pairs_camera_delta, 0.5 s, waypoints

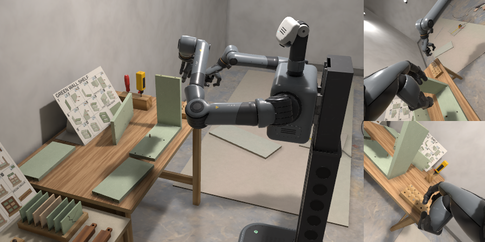R 164 -195 2236, 1 87 49, -98 -8 16, 8, tips 17 29 108, 25 63 109, 6 44 75, -13 41 66. L 18 -207 1867, -24 82 53, -26 47 -84, 44, tips 16 -17 124, 26 -77 124, 6 -77 124, -15 -77 121. Base. Camera 1092, -1 -88 -48

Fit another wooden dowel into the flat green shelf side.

R: position x=-42 y=+17 z=+72 rotation rx=+0.4 ry=-0.9 rz=-0.7 grip=+1 thumb thumb_x=+0 thumb_y=+0 thumb_z=+0 index index_x=+0 index_y=+0 index_z=+0 middle middle_x=+0 middle_y=+0 middle_z=-1 ring ring_x=+0 ring_y=+0 ring_z=+0 | L: position x=+0 y=+0 z=+0 grip=+1 thumb thumb_x=+0 thumb_y=+0 thumb_z=+0 index index_x=+0 index_y=+1 index_z=+0 ring ring_x=+0 ring_y=+0 ring_z=+0 | base forward=+0 left=+0 turn_left=+0.0
